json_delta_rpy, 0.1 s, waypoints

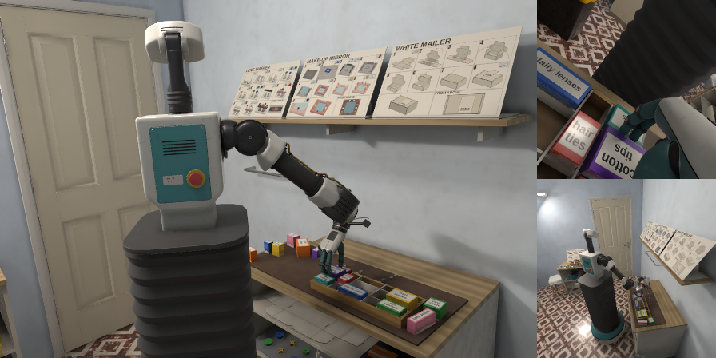R 212 -470 71, -1 0 -100, -60 80 0, 57, tips 15 9 124, 24 81 126, 6 81 126, -11 42 56, -22 42 51. Base. Camera -1066 -153 699, 98 -7 -21, -9 -99 -6

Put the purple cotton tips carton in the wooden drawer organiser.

{"arm": {"position": {"x": 5.0, "y": 0.3, "z": 19.3}, "grip": 0.72, "thumb": {"thumb_x": 0.0, "thumb_y": -5.1, "thumb_z": 0.0}, "index": {"index_x": 0.0, "index_y": 7.7, "index_z": 0.0}, "middle": {"middle_x": 0.0, "middle_y": 7.6, "middle_z": 0.0}, "ring": {"ring_x": 0.0, "ring_y": -1.0, "ring_z": 2.0}, "little": {"little_x": 1.0, "little_y": -2.0, "little_z": 3.0}}, "base": {"forward": -0.6, "left": -0.5, "turn_left": 0.0}}
